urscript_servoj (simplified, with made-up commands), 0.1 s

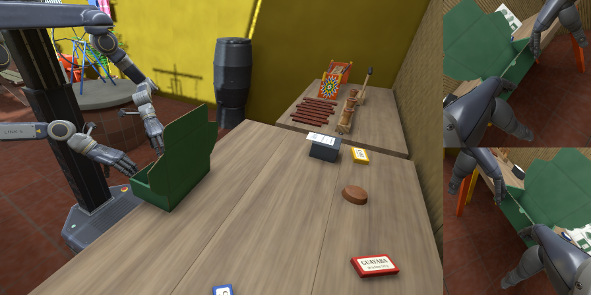R joints 64 52 -114 105 22 -42 37, 452 -107 818, 12 7 -99, 87 48 13, 96, tips 15 -12 123, 21 106 124, 4 106 126, -13 107 122, -28 104 102. L joints 67 33 -107 105 15 -51 24, 450 77 819, 13 -6 -99, -88 45 -14, 96, tips 15 12 123, 21 -104 125, 4 -106 125, -13 -107 122, -27 -101 104. Torso joints 599. Base. Camera 1078 -469 1334, -41 74 -53, 87 49 1
right: servoj([1.1177, 0.9066, -1.9938, 1.8326, 0.3760, -0.7321, 0.6405])
right: rq_move(0)
right: set_thumb([0.015, -0.012, 0.123])
right: set_index([0.021, 0.106, 0.124])
right: set_middle([0.004, 0.106, 0.126])
right: set_ring([-0.013, 0.107, 0.122])
right: set_little([-0.028, 0.104, 0.102])
left: servoj([1.1693, 0.5806, -1.8666, 1.8364, 0.2610, -0.8959, 0.4165])
left: rq_move(0)
left: set_thumb([0.015, 0.012, 0.123])
left: set_index([0.021, -0.104, 0.125])
left: set_middle([0.004, -0.106, 0.125])
left: set_ring([-0.013, -0.107, 0.122])
left: set_little([-0.027, -0.101, 0.104])
set_torso([0.599])
set_base([0.000, 0.000, 0.0000])

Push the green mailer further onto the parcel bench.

right: servoj([1.0221, 0.9426, -1.9248, 1.7400, 0.4518, -0.6973, 0.6209])
right: set_middle([0.004, 0.107, 0.126])
left: servoj([1.0374, 0.6055, -1.7327, 1.7452, 0.3240, -0.8760, 0.3864])
left: set_index([0.021, -0.106, 0.124])
left: set_little([-0.028, -0.104, 0.102])
set_base([0.000, 0.000, 0.0003])
